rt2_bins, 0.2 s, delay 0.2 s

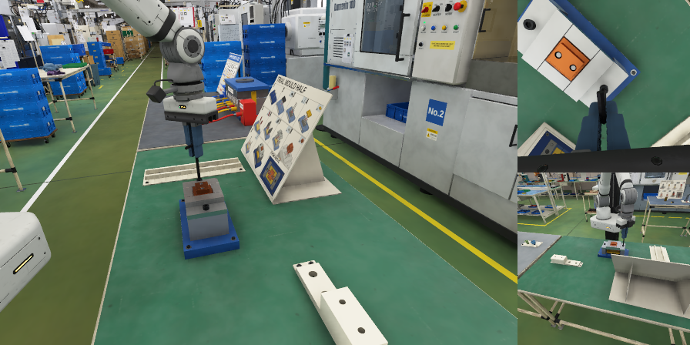R 427 372 159, 0 0 -100, -90 43 0, 5. Base. Camera 598 -315 405, -4 91 -40, 100 2 -4

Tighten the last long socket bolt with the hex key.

0 128 128 131 128 128 179 255 128 128 128
